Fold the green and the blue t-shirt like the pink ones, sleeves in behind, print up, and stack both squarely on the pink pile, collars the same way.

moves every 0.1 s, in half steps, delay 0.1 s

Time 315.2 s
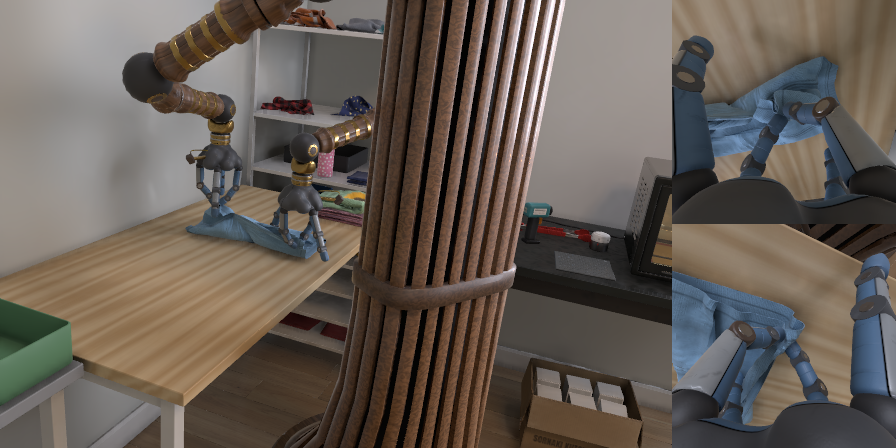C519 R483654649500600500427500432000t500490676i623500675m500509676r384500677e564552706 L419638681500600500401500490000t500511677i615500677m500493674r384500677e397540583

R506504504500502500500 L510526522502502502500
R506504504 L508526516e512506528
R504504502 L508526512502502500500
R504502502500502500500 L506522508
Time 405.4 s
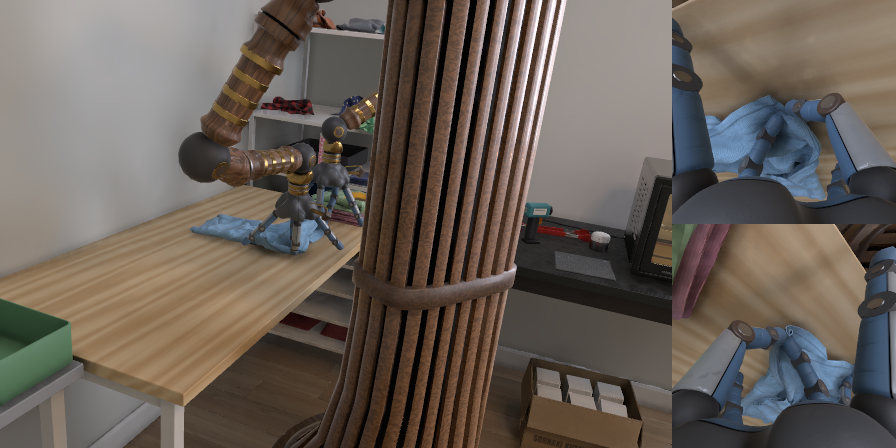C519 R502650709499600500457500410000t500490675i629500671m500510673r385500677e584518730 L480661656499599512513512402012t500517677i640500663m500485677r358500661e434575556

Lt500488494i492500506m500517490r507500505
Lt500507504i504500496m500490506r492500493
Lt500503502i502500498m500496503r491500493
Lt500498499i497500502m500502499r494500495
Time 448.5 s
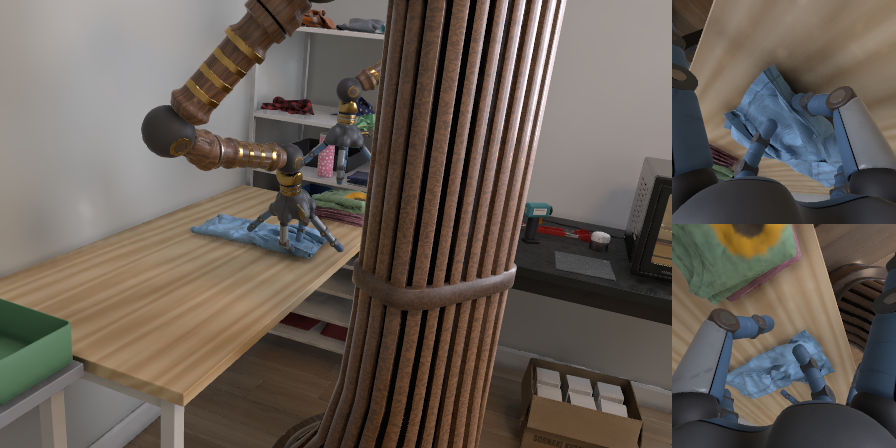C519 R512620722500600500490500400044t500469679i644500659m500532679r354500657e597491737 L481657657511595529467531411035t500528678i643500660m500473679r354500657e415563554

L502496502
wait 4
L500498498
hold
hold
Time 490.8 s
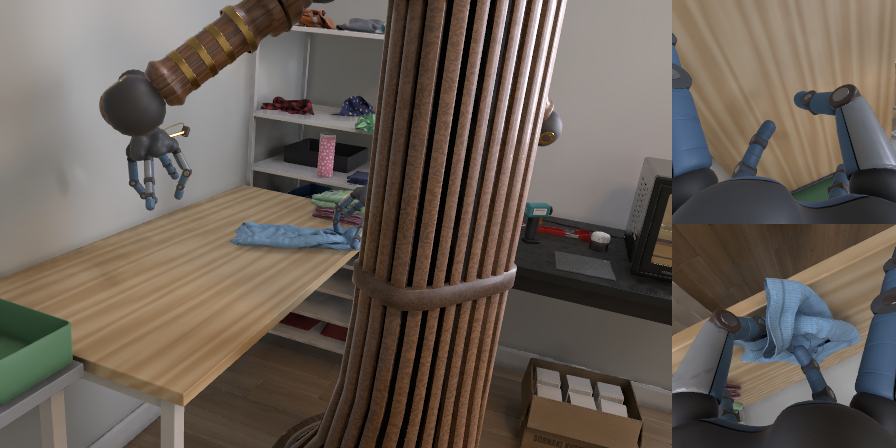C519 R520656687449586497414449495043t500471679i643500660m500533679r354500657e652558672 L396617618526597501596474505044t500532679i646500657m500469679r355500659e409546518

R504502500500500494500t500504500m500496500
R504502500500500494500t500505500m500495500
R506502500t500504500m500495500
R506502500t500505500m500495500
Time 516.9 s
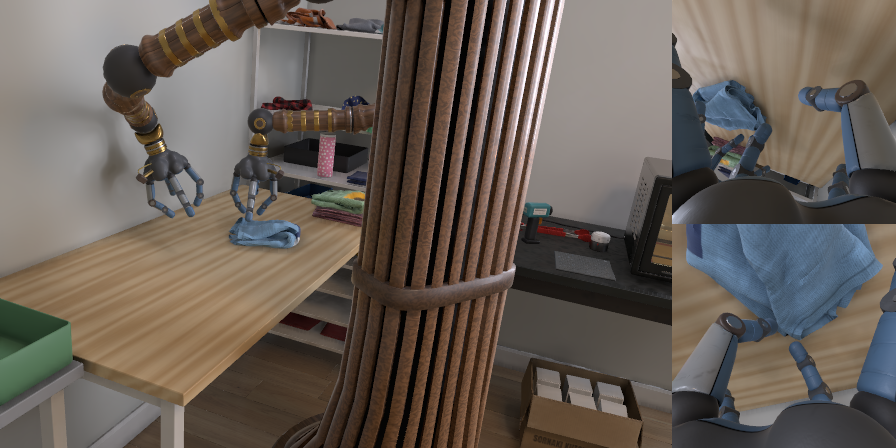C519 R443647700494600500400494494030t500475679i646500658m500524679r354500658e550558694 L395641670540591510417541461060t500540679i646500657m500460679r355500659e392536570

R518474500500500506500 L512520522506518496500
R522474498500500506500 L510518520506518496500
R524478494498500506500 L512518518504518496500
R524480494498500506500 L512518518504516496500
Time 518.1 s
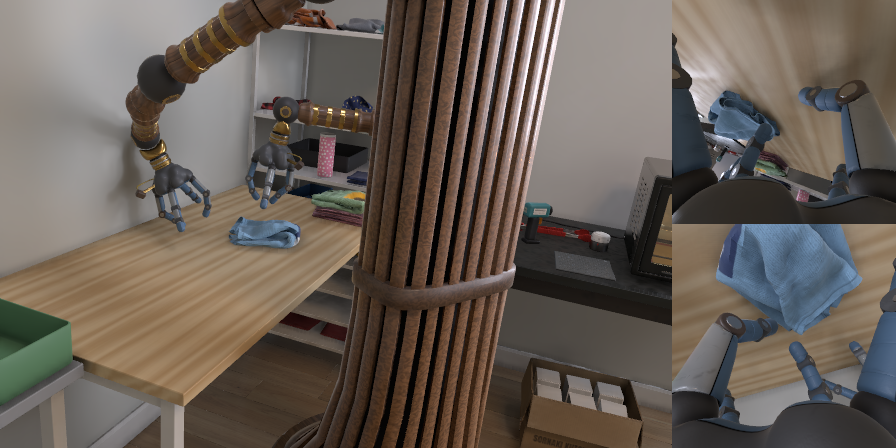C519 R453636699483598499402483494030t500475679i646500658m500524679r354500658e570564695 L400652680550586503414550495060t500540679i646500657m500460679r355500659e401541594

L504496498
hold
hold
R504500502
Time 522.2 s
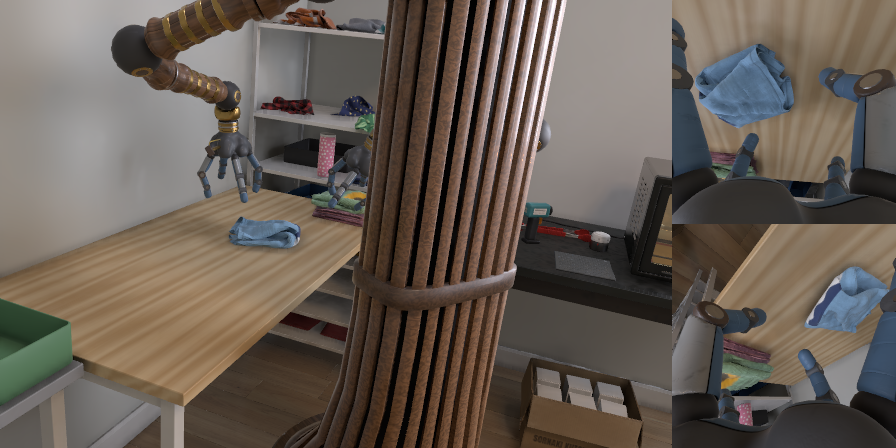C519 R517629690465593513413463533071t500455679i646500658m500545679r354500658e645563671 L429627682508600504409509459140t500579683i632500668m500420683r370500671e389526586

Li488500505
Lt500506498
Lt500503499
Lt500501499
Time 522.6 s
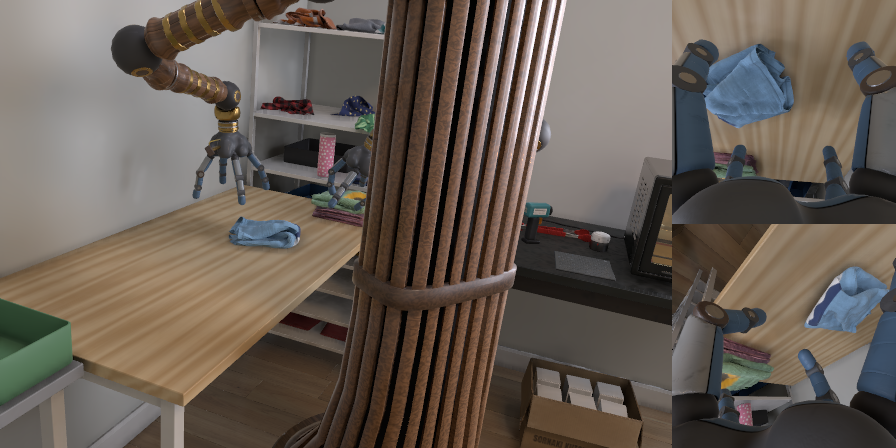C519 R517629690465593513413463533071t500455679i646500658m500545679r354500658e645563671 L429627682508600504409509459195t500609680i610500679m500391679r390500678e389526586

hold
L500498498
L498498498 B499499500
L494498500 B497498500
L492498502 B496497500
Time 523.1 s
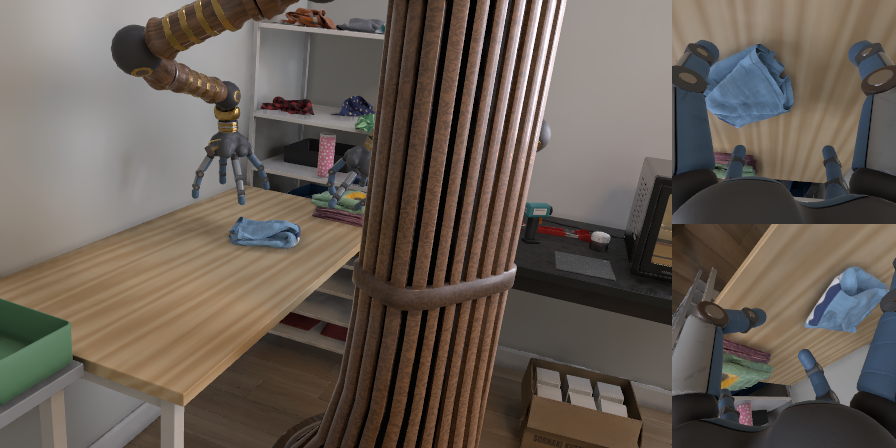C519 R517629690465593513413463533071t500455679i646500658m500545679r354500658e645563671 L428627682508600504409509459195t500610679i610500679m500391679r390500679e390526586

L492498502 B496497500
L490498504 B495496500
L488498504 B493495500
L486498504 B493495500
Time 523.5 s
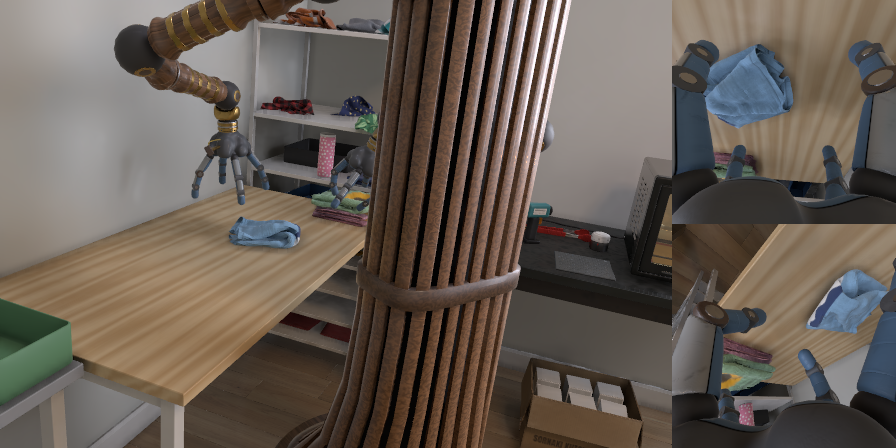C519 R519628689465593513413463533071t500455679i646500658m500545679r354500658e647563670 L428627682508600504409509459195t500610679i610500679m500391679r390500679e392525585

L484498506 B492494500
L480498506 B491493500
L480498508 B491493500
L478498508 B490493500
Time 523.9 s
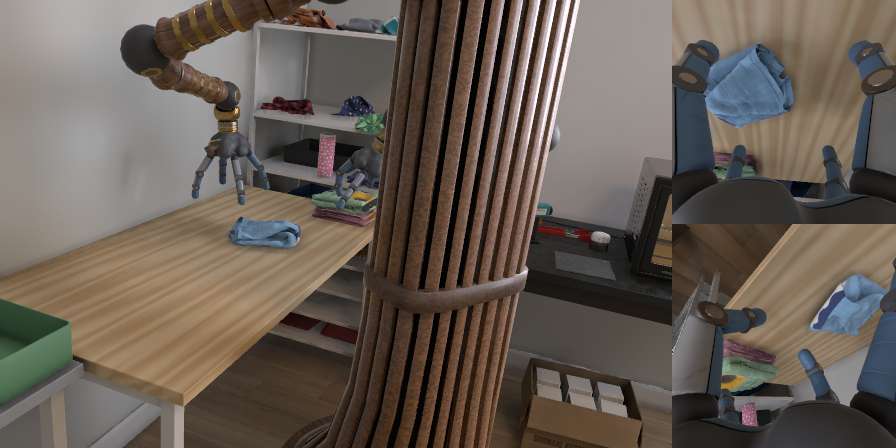C519 R523629688465593513413463533071t500455679i646500658m500545679r354500658e652563668 L429627682509600504409509459195t500610679i610500679m500391679r390500679e396525584

L476500508 B489492500
L474498508e498490514 B489491500
R502498498 L474496508e498490514 B489491500
L474498510 B488491500
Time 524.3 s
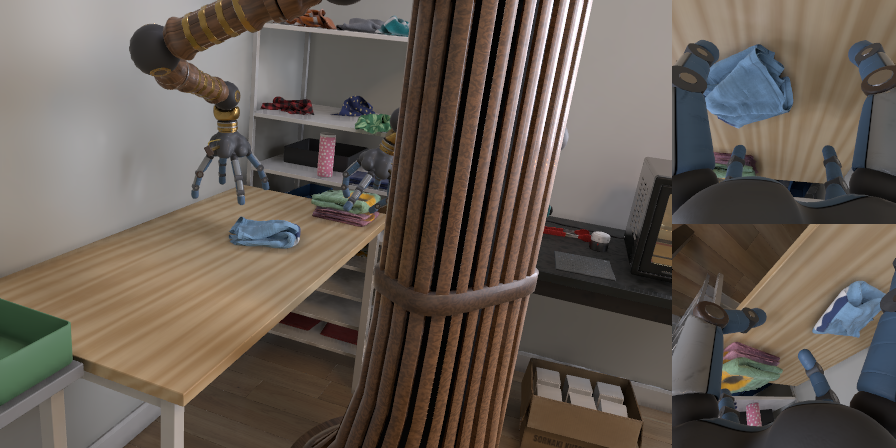C519 R528629686465593513413463533071t500455679i646500658m500545679r354500658e657564666 L428628682509600504409509459195t500610679i610500679m500391679r390500679e401524583

L472498510 B487491501
L472498510 B487490501
L470498510 B487490500
L470498512 B487490500
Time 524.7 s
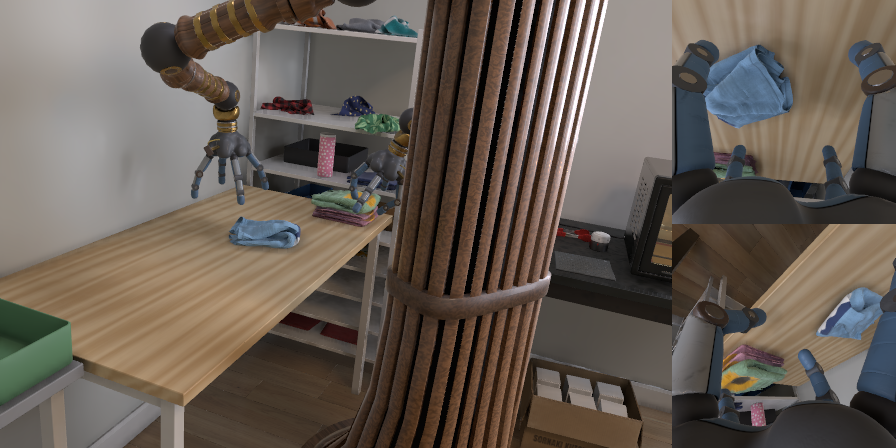C519 R535628683465593513413463533071t500455679i646500658m500545679r354500658e663564664 L428627682509600504409509459195t500610679i610500679m500391679r390500679e407523582

L470498512 B486490500
L470498510 B486490500
L470498510 B487490500
L470498510 B487491500
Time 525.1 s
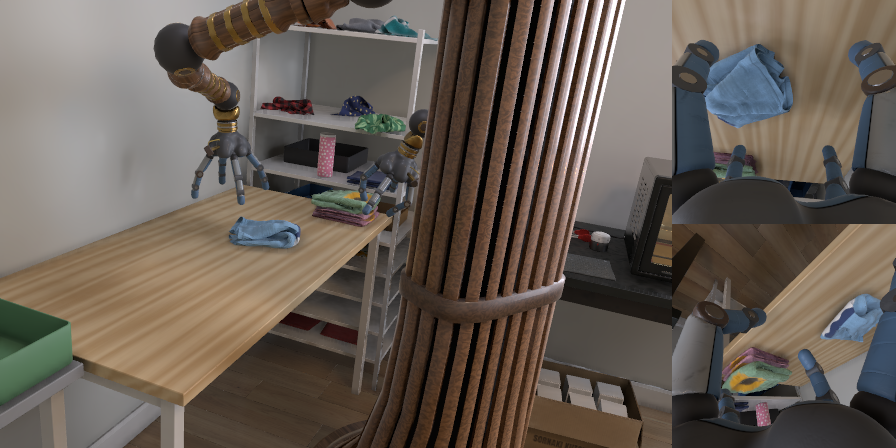C519 R542629681465593513413463533071t500455679i646500658m500545679r354500658e670564661 L428627682509600504409509459195t500610679i610500679m500391679r390500679e415523581

L472498510 B487491500
L472498508 B488491500
L472498508e504494520 B488490500
L474498510e504492520 B488491500
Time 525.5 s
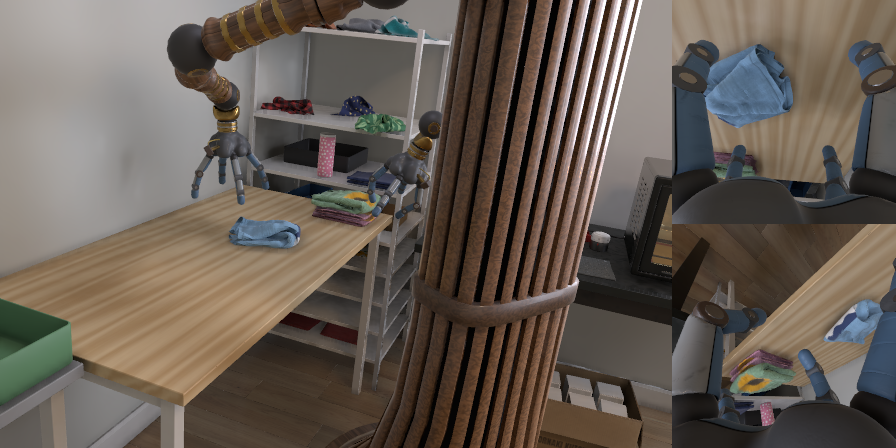C519 R548628678465593513413463533071t500455679i646500658m500545679r354500658e677564659 L428627682509600504409509459195t500610679i610500679m500391679r390500679e422522581

L476498510 B489492500
L478498508 B489492500
L476498506 B490492500
L478498506 B491493500
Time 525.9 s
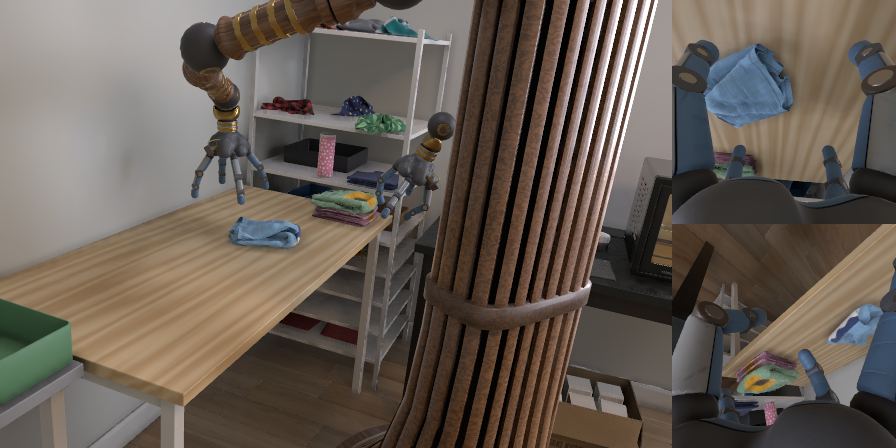C519 R555628676465593513413463533071t500455679i646500658m500545679r354500658e683563657 L428627682509600504409509459195t500610679i610500679m500391679r390500679e428521582

L482498506 B491494500
L484500506 B492494500
L484498504 B493494500
L488498504 B494495500
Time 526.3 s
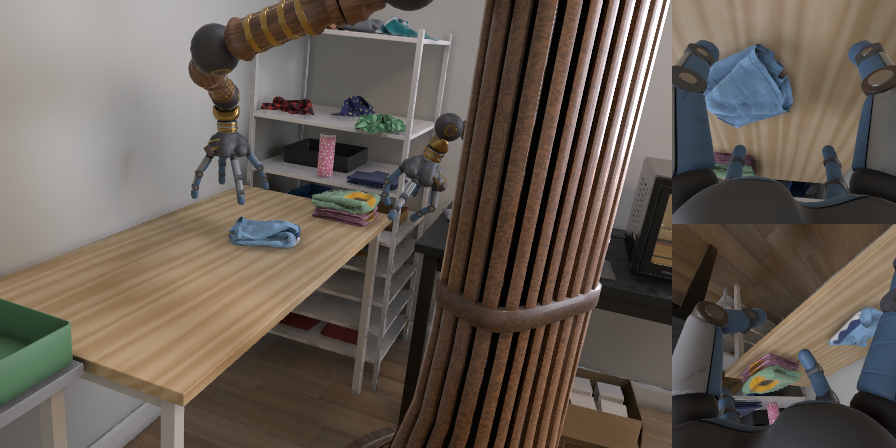C519 R559629675465593513413463533071t500455679i646500658m500545679r354500658e688563655 L428627682509600504409509459195t500610679i610500679m500391679r390500679e434521582

L490498502 B495496500
L490498502 B496497500
L492498502 B496498500
L496498500 B497498500
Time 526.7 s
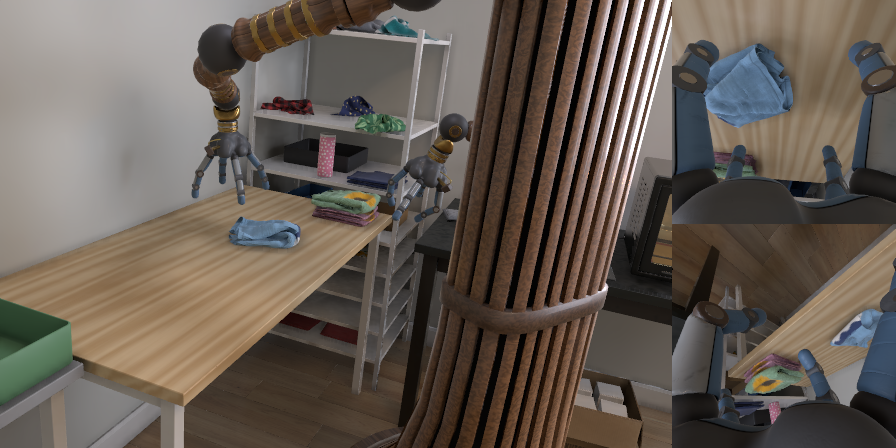C519 R562628674465593513413463533071t500455679i646500658m500545679r354500658e690563654 L428627682509600504409509459195t500610679i610500679m500391679r390500679e437521583

L498498498
hold
hold
hold
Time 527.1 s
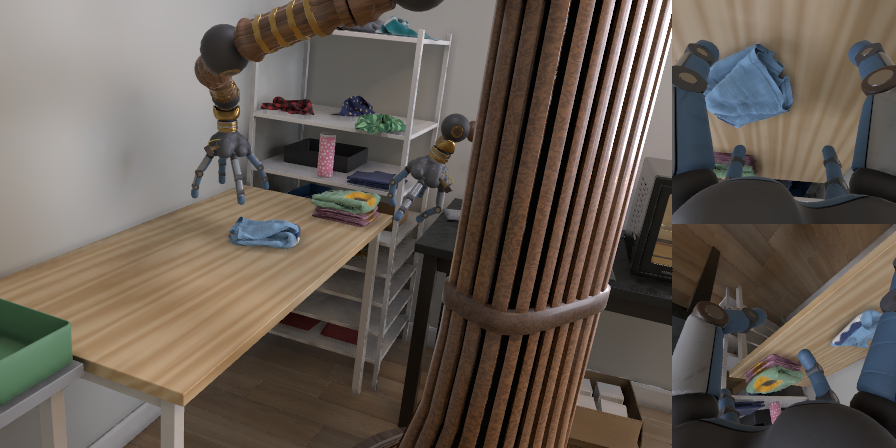C519 R563628673465593513413463533071t500455679i646500658m500545679r354500658e691563654 L428627682508600504409509459195t500610679i610500679m500391679r390500679e438521583

hold
hold
L508496498500498500500t500496500i496500500m500503500r504500500
L512498498t500491500i491500500m500508500r510500500
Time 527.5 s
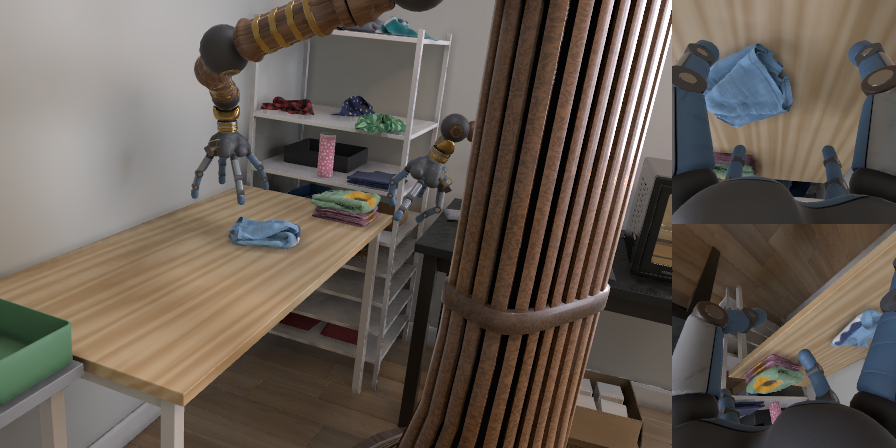C519 R563628673465593513413463533071t500455679i646500658m500545679r354500658e691563654 L428627682508600504409509459195t500610679i610500679m500391679r390500679e438521583

L514498498500496502500t500488500i488500500m500511500r512500500
L514498498t500490500i489500500m500511500r512500500
L516496498500496500500t500493500i489500500m500510500r512500500
L518498496500494500500t500495500i489500500m500510500r512500500
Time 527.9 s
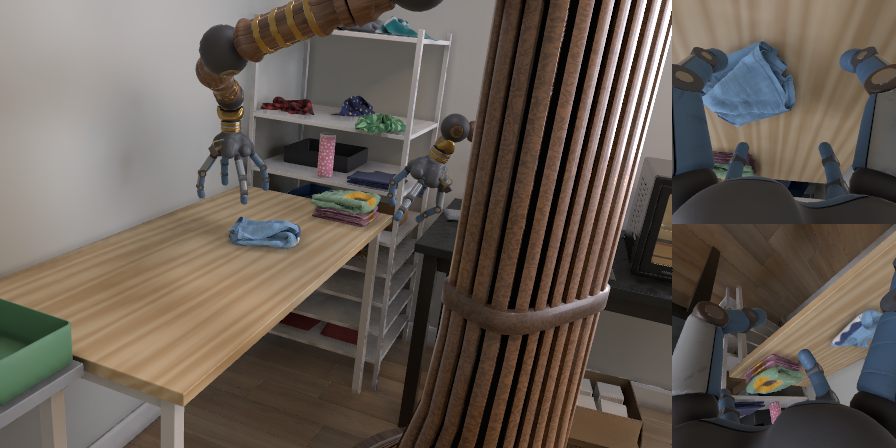C519 R563628673465593513413463533071t500455679i646500658m500545679r354500658e691563654 L431627683507600504410508457176t500598679i598500679m500402679r403500679e438521582

L518498496t500495500i489500500m500510500r512500500
L518498498498496500500t500494500i489500500m500510500r512500500
L518496498498494502500t500493500i489500500m500510500r512500500
L518498498500494502500t500492500i489500500m500510500r512500500
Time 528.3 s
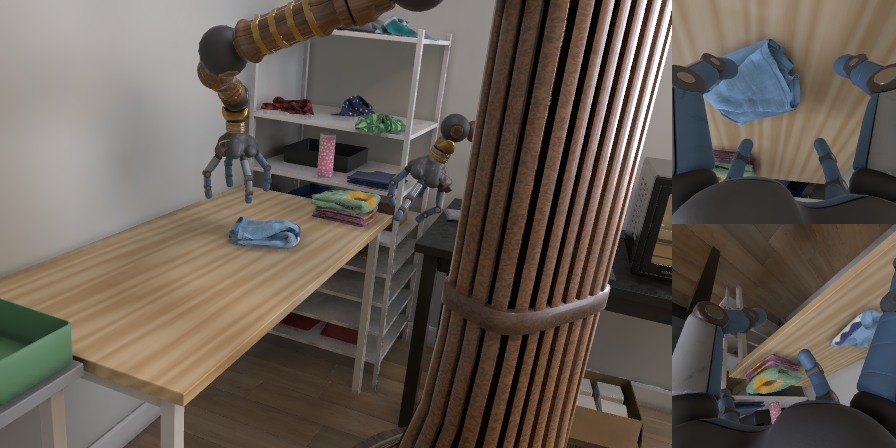C519 R563628673465593513413463533071t500455679i646500658m500545679r354500658e691563654 L434627682507600504412508453157t500591679i585500679m500414679r417500679e438522581

L518498498500494500500t500491500i489500500m500511500r512500500
L520498498500494500500t500491500i488500500m500511500r512500500
L520498498500494502500t500491500i488500500m500511500r512500500
L520500498498494502500t500491500i488500500m500511500r512500500
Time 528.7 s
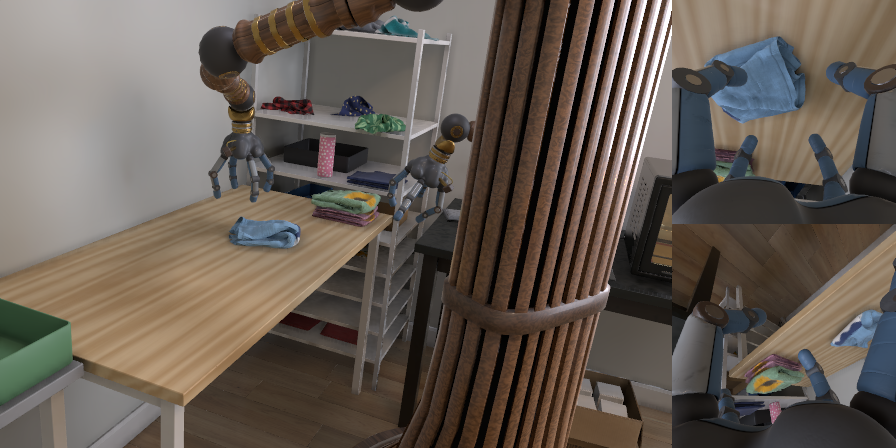C519 R563628673465593513413463533071t500455679i646500658m500545679r354500658e691563654 L438627682506600504414507449134t500580679i572500679m500426679r431500679e438522581

L520500498498494500500t500491500i488500500m500512500r512500500
L522500498500496500500t500489500i489500500m500512500r505500500e502498510
L520502498500494502500t500488500i494500500m500506500r505500500
L520502498500494502500t500488500i496500500m500506500
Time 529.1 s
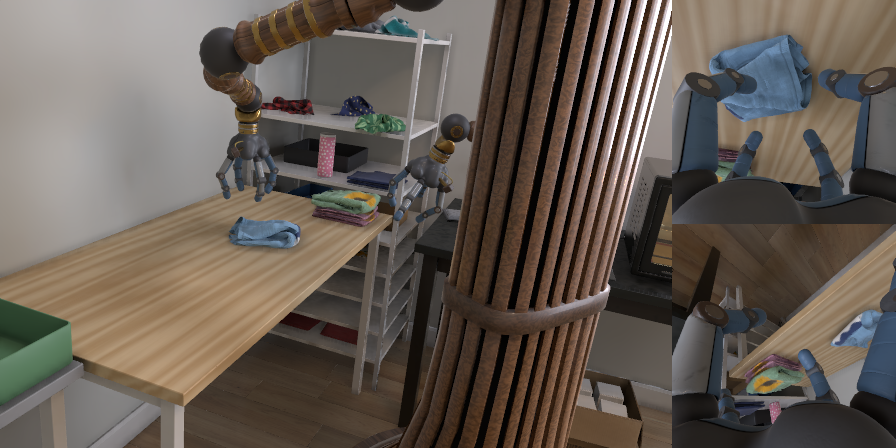C519 R563628673465593513413463533071t500455679i646500658m500545679r354500658e691563654 L442627682505600503417506445113t500571679i560500679m500438679r443500679e438522581

L520502498498494500500t500493500m500502500r501500500
L518502498498494500500t500495499i489500498m500513498r510500498
L518504498500494500500t500498500i499500500m500503500r501500500
L518506498500494502500t500496499i495500499m500506499r505500499
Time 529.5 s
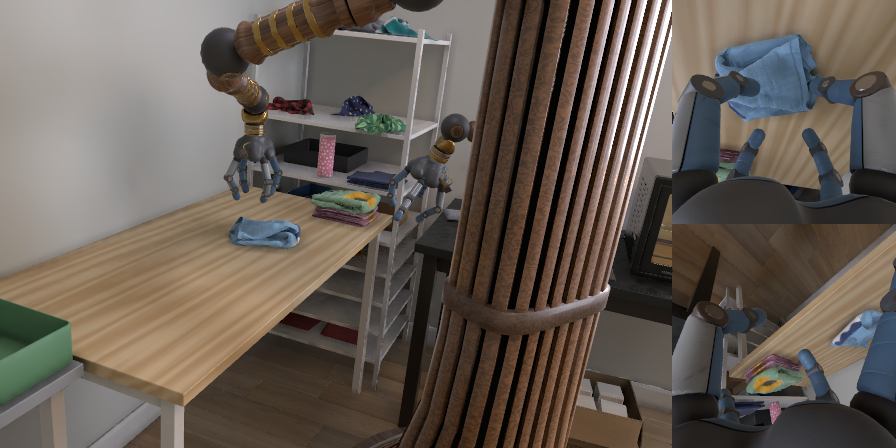C519 R563628673465593513413463533071t500455679i646500658m500545679r354500658e691563654 L446628682504600502419505441093t500558679i553500679m500445679r447500679e439523582

L518506498500494502500t500497500i504500500m500496500r496500500
L518506498500494500500i503500500m500497500r497500500
L516508498498494500500
L516508498498494502500
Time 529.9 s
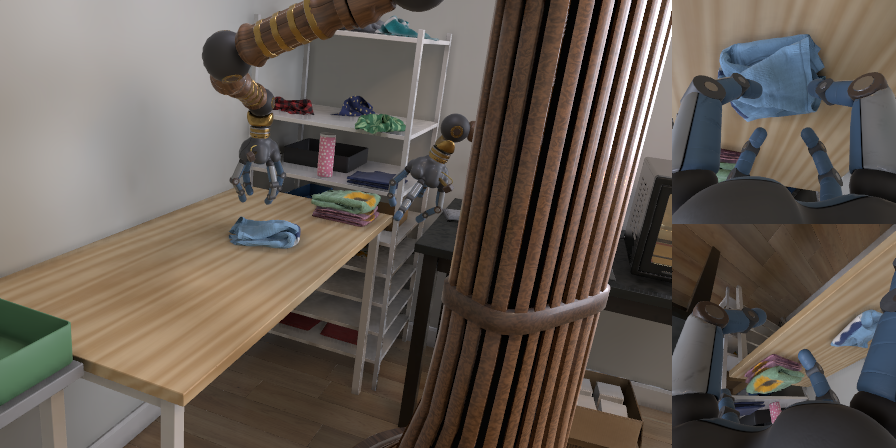C519 R563628673465593513413463533071t500455679i646500658m500545679r354500658e691563654 L450630682503600502422504437087t500554678i552500678m500448679r448500678e440524582

L514508498500494502500
L512508498500494502500
L512510498500494502500
L514510498500494500500
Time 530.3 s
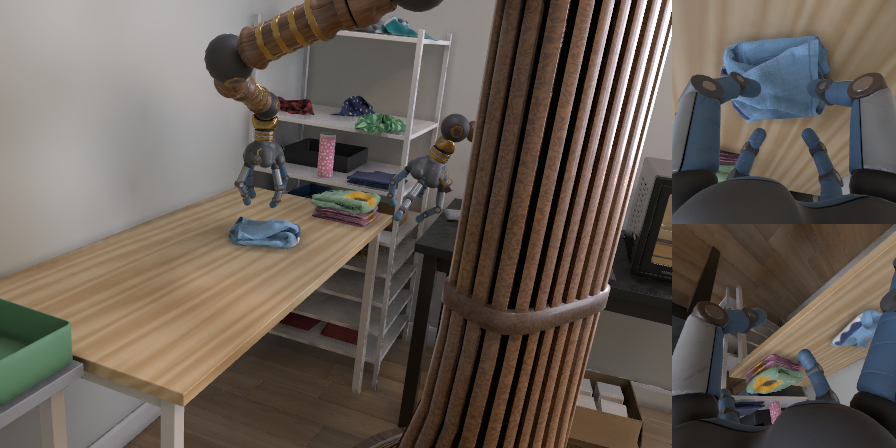C519 R563628673465593513413463533071t500455679i646500658m500545679r354500658e691563654 L453632682502600501425502433087t500554679i553500679m500447679r447500678e441526583

L512510498498494500500
L510510498498494502500
L510510498500496502500
L510510498500496500500
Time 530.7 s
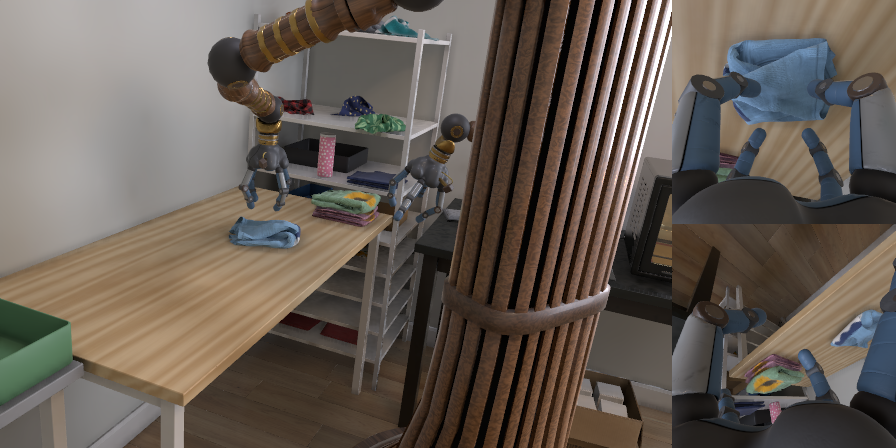C519 R563628673465593513413463533071t500455679i646500658m500545679r354500658e691563654 L455635682501600500429501430087t500554679i553500679m500447679r447500678e442527585

L510510498500494500500
L510508498500494502500
L508508498500496502500
L508508500500496500500e506500512
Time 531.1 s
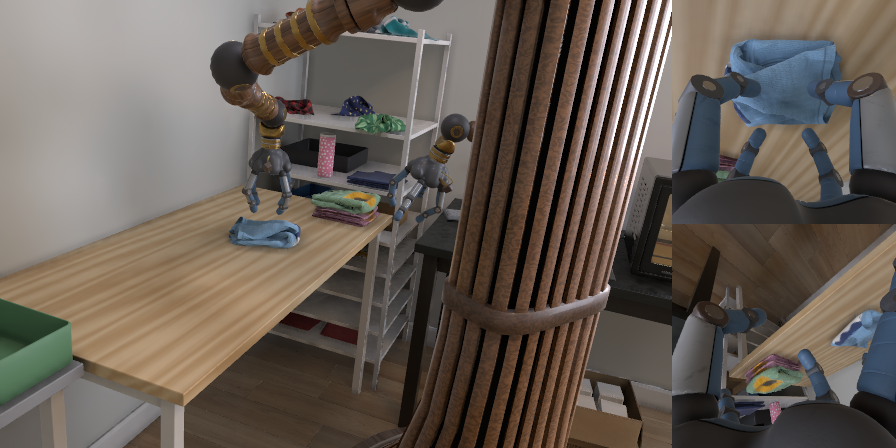C519 R563628673465593513413463533071t500455679i646500658m500545679r354500658e691563654 L457637682501600500432501427087t500554679i553500679m500447679r447500678e444529585

L508508500500496500500
L506506498
L504510498500498500500
L502512498
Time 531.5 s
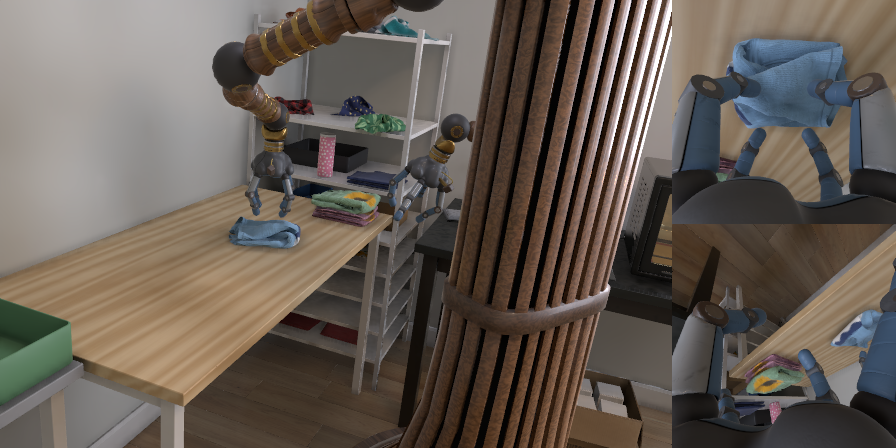C519 R563628673465593513413463533071t500455679i646500658m500545679r354500658e691563654 L459640682500600500433500426087t500554679i553500679m500447679r447500678e444530586

L502516498
L500520498
L500522498
L500520498
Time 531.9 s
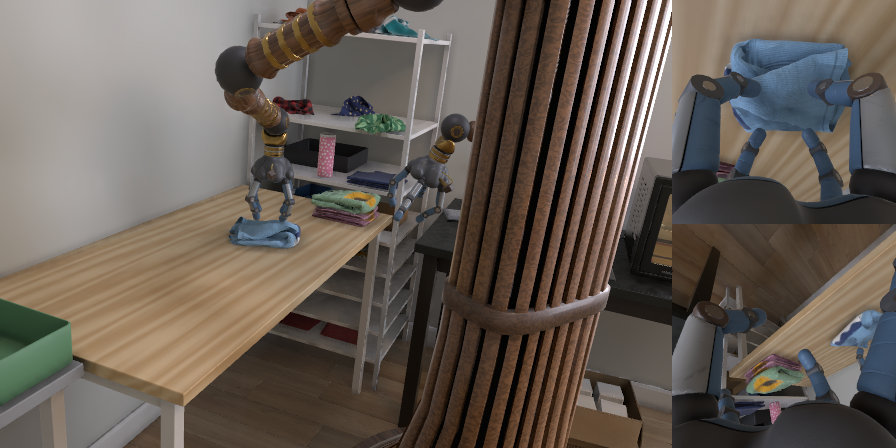C519 R563628673465593513413463533071t500455679i646500658m500545679r354500658e691563654 L459644682500600500434500425087t500554679i553500679m500447679r447500678e446532587

L502522498
L502522498
L502520498
L500518498
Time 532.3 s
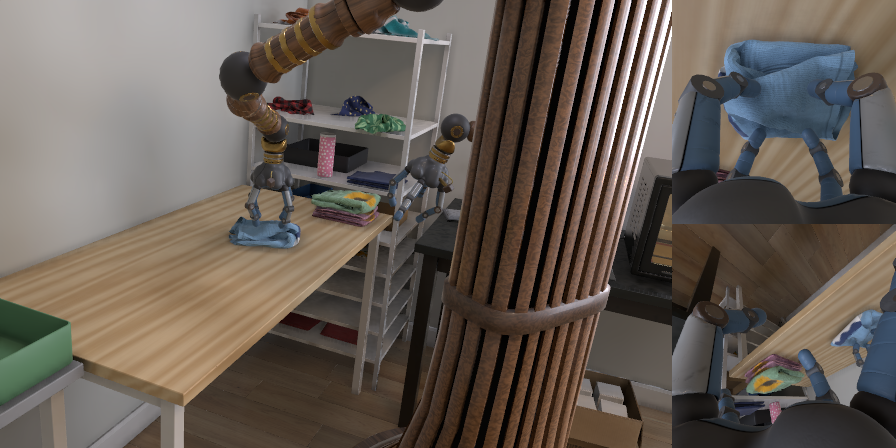C519 R563628673465593513413463533071t500455679i646500658m500545679r354500658e691563654 L459649683501600500434500425087t500554679i553500679m500447679r447500678e448535588

L500518498
L500514498
L500508498
hold
